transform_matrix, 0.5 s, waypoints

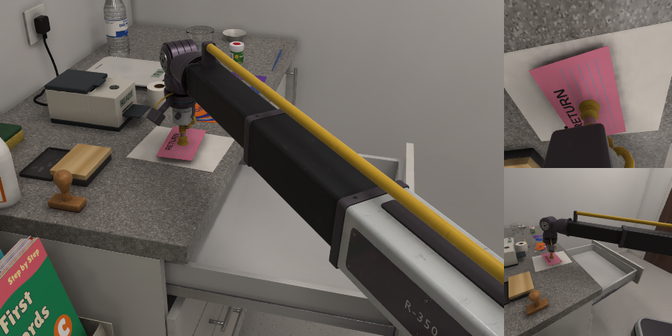R 964 -39 881, 4 0 -100, -70 -71 -3, 0. Camera 3 389 1459, 72 -45 -52, -52 -85 2
matrix: 0.710 -0.702 0.043 0.964 -0.703 -0.711 -0.001 -0.039 0.031 -0.029 -0.999 0.881; gripper: 0.000

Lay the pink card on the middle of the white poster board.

matrix: 0.711 -0.703 0.040 0.963 -0.703 -0.711 -0.004 -0.039 0.031 -0.025 -0.999 0.871
